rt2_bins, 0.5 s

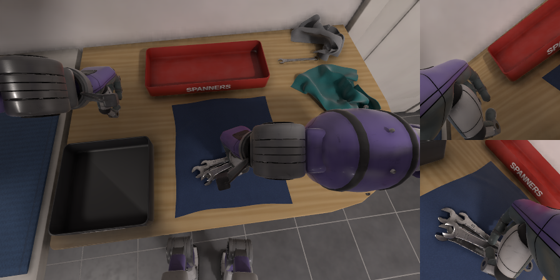R 307 -56 24, -21 -8 -97, 91 35 -22, 0, tips 17 35 107, 19 55 108, 6 45 63, -10 43 56. L 431 215 87, 0 0 -100, -100 -5 0, 6, tips 18 -32 107, 18 -62 108, 6 -44 74, -10 -40 66. Base. Head 0 66. Camera 159 0 496, 41 0 -91, 0 -100 0

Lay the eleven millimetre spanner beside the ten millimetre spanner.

0 128 128 120 128 128 128 255 128 128 128 128 128 128 128 128 128 128 128 128 128 128 128 128 128 128 240 128 128 128 128 128 128 128 128 128 128 128 128 128 128 128 128 128
